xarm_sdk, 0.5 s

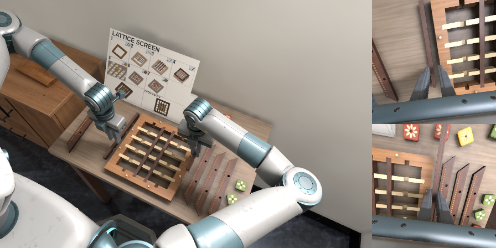R 518 -205 81, 0 -7 -100, -2 -100 7, 11. L 439 116 67, 0 0 -100, -3 -100 0, 22. Base. Camera 98 -303 940, 51 18 -84, 41 -91 5
right.set_servo_cartesian([518.3, -205.2, 81.0, 176.2, -0.3, -0.8])
right.set_gripper_position(74)
left.set_servo_cartesian([439.4, 116.1, 67.4, 179.8, 0.0, -1.9])
left.set_gripper_position(147)
base.move(0.0, 0.0, 0.0)

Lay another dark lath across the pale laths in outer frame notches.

right.set_servo_cartesian([426.8, -125.2, 61.8, 174.0, 0.4, -0.9])
right.set_gripper_position(1)
left.set_servo_cartesian([441.1, 126.2, 58.4, 180.0, 0.2, -2.0])
